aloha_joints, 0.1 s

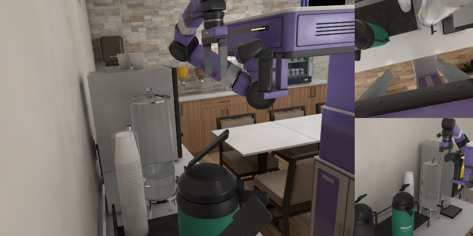R joints 38 119 -43 111 -41 115 -82, 567 120 1551, 0 0 -100, 0 -100 0, 110. Torso joints 615. Camera 928 964 1650, -24 -93 -26, -96 27 -7
[0.656, 2.074, -0.752, 1.936, -0.721, 2.010, -1.436, 1.00, 0.615]

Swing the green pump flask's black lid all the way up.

[0.656, 2.074, -0.751, 1.937, -0.719, 2.009, -1.435, 0.95, 0.615]
